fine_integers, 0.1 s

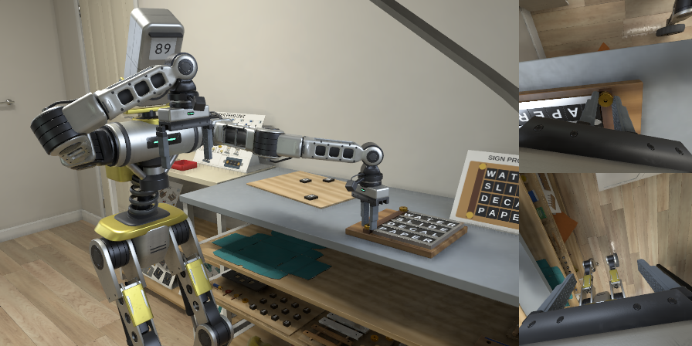R 386 -120 307, 0 0 -100, 0 -100 0, 110. L 577 370 48, 0 0 -100, -94 34 0, 25. Base. Camera 1221 -723 519, -69 69 -24, 71 70 -4
38559,-11976,30720,-31411,14,-4,11000,57737,36994,4800,18011,-25725,-5,2512,0,0,0

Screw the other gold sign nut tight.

38550,-12002,30689,-31411,20,-1,11000,57725,37010,4802,16532,-26703,-9,1285,24,-1,0
